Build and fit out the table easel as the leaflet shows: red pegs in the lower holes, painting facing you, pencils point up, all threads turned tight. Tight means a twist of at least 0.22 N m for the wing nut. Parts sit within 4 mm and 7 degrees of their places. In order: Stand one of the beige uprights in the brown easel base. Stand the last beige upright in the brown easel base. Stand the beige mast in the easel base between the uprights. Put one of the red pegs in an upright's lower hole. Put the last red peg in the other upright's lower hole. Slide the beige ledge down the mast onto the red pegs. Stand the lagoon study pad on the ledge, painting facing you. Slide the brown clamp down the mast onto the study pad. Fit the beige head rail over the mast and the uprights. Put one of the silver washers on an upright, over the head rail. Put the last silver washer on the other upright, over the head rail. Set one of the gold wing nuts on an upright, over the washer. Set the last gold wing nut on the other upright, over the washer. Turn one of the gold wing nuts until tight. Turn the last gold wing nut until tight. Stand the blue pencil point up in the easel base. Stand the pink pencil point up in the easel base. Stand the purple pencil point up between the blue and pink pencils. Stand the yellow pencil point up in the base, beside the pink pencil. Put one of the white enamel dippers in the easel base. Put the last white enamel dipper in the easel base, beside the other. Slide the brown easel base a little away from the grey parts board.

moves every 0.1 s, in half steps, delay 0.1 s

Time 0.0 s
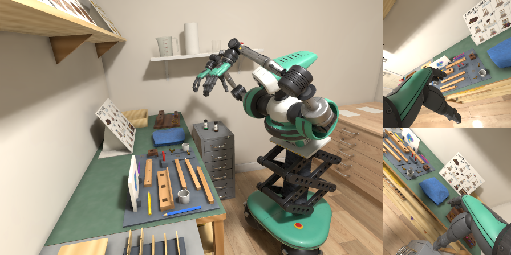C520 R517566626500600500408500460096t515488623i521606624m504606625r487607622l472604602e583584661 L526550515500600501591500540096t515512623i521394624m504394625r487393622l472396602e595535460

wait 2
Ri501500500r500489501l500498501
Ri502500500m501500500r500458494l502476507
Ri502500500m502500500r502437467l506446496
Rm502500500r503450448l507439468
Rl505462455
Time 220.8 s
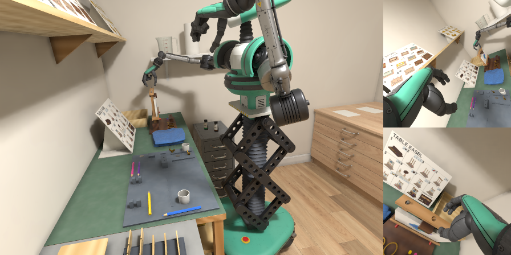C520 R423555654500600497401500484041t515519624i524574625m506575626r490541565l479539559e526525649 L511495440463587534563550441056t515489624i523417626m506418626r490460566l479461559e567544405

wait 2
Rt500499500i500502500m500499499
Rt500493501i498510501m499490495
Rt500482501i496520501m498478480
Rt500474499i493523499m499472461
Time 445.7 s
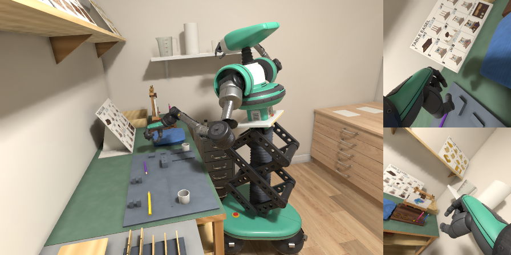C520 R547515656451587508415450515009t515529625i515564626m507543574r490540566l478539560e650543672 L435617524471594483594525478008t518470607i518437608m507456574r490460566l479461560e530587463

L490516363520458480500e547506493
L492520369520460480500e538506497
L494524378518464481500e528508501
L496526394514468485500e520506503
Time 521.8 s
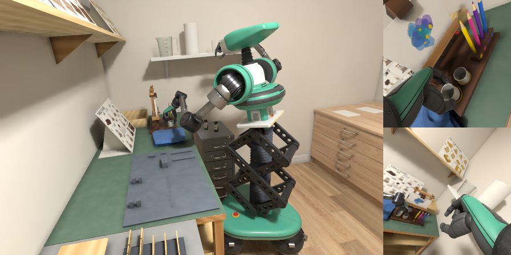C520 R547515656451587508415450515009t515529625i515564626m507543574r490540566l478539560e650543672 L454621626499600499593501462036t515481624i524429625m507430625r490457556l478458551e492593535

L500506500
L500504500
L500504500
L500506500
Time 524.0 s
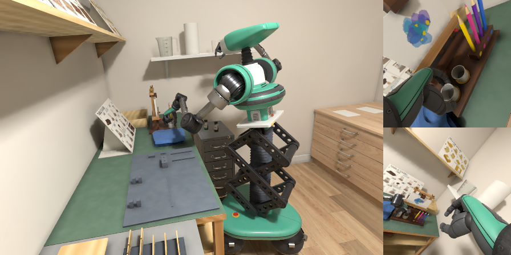C520 R547515656451587508415450515009t515529625i515564626m507543574r490540566l478539560e650543672 L454624626499600500593501462049t515487624i524422625m506423625r490458558l478459552e493595534

Ll501502505
Li500499500l500500503
Lr500500502l500500503
L503492500m501499500r500500502
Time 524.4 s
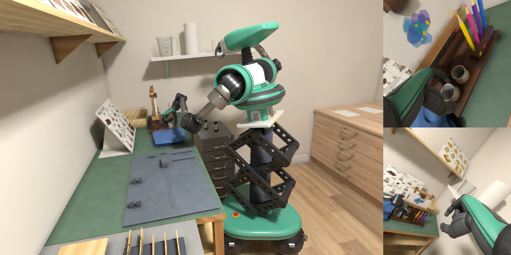C520 R547515656451587508415450515009t515529625i515564626m507543574r490540566l478539560e650543672 L454624626499600500593501462053t515488624i524419625m506419625r490459562l479461557e493595534

L507480500504498499500r500500502
L511460494509494498500r500500502l500500501
L514444485513490498500
L507430465519484498500
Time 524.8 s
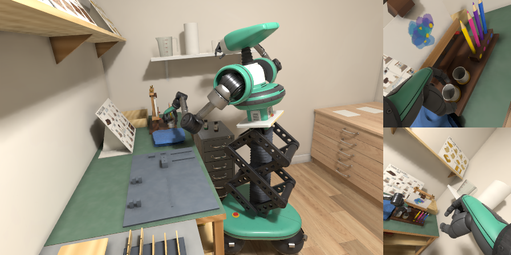C520 R547515656451587508415450515009t515529625i515564626m507543574r490540566l478539560e650543672 L456618625499600504594502465054t515488624i524419625m507418625r490460565l478461559e493595533

L491422442527478500500e493502443
L467426422534474499500
L445444416538472497500
L429468425539470496500
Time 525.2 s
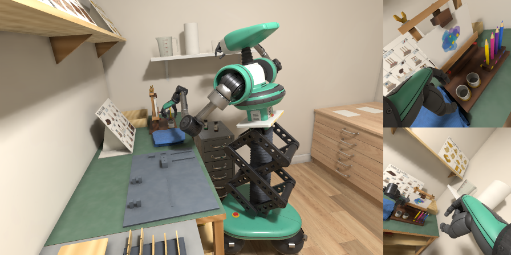C520 R547515656451587508415450515009t515529625i515564626m507543574r490540566l478539560e650543672 L453604614497597524598507481054t515488624i524419625m507418625r490460566l478461559e493596519

L418490444540468497500
L421512471539470499500
L430534500536472498500
L447546522532474499500
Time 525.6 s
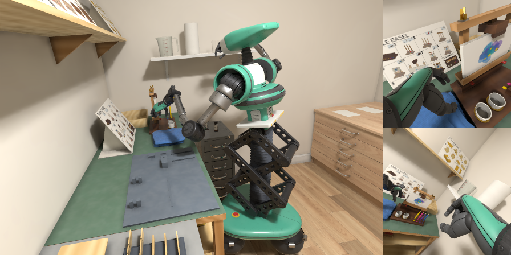C520 R547515656451587508415450515009t515529625i515564626m507543574r490540566l478539560e650543672 L437602605492587548600507503054t515488624i524419625m507418625r490460566l478461559e497600511

L462550533526478501500e522522523
L480544533518484501500
L490534527513490500500
L499522518508494501500
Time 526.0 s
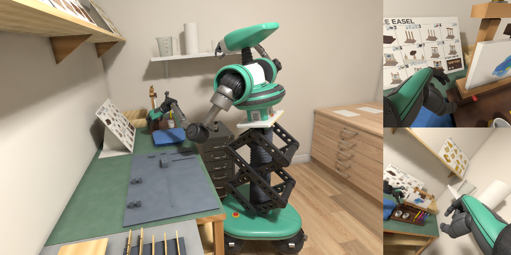C520 R547515656451587508415450515009t515529625i515564626m507543574r490540566l478539560e650543672 L430611611485578560598505518054t515488624i524419625m507418625r490460566l478461559e501603516

hold
hold
hold
L500500500
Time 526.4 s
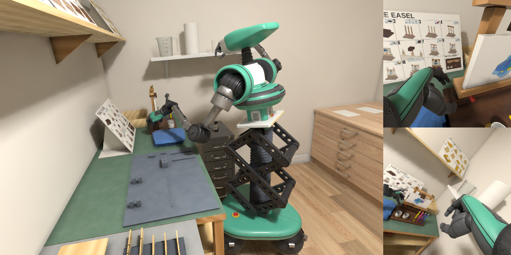C520 R547515656451587508415450515009t515529625i515564626m507543574r490540566l478539560e650543672 L430613613484577562598505520054t515488624i524419625m507418625r490460566l478461559e502604516

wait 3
L498506507t500502500i500498500m500498500
L497514512503500500500
L494522519
L496526521
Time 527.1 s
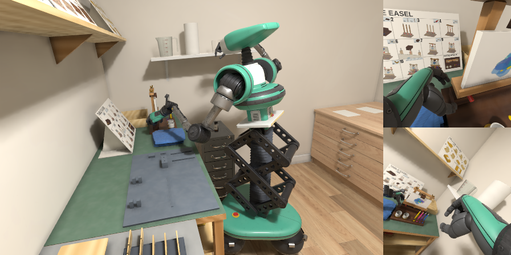C520 R547515656451587508415450515009t515529625i515564626m507543574r490540566l478539560e650543672 L429616615484576563598505520057t515490624i524417625m507417625r490460566l478461559e503605518

L496522521501500502500
L496520518
L495516514
L497512510
